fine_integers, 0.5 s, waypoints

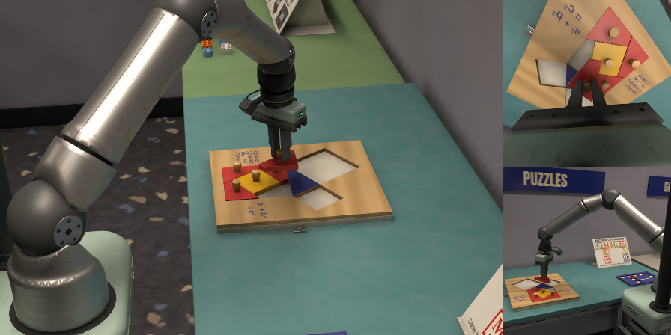R 443 472 87, 4 3 -100, -71 70 0, 16. Base. Camera 264 -1077 913, 7 87 -48, 99 -9 -3
44331,47182,8706,-11965,28557,266,1631,0,0,0

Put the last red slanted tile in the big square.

42707,44648,5097,-11980,28641,219,31,-1,-8,-1
